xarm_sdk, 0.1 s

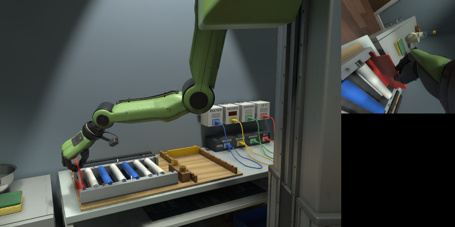R 513 -312 102, 17 -56 -81, 88 46 -13, 0, tips 15 40 124, 23 55 125, 7 55 125, -10 42 56. Base. Camera 182 591 437, 2 -98 -18, -100 -1 -3
arm.set_servo_cartesian([513.2, -312.3, 101.5, -170.6, 34.7, 122.7])
arm.set_gripper_position(4)
arm.move_thumb(15.2, 39.6, 124.3)
arm.move_index(23.3, 55.5, 125.1)
arm.move_middle(6.5, 54.6, 125.0)
arm.move_ring(-10.0, 42.2, 55.8)
base.move(0.0, 0.0, 0.0)

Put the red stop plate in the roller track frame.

arm.set_servo_cartesian([510.4, -313.5, 93.4, -170.6, 34.7, 122.8])
arm.set_gripper_position(1)
arm.move_thumb(16.2, 52.4, 119.8)
arm.move_index(22.1, 49.3, 122.8)
arm.move_middle(5.6, 48.2, 122.1)
arm.move_ring(-10.0, 42.2, 55.7)
base.move(-0.1, 0.0, 0.0)
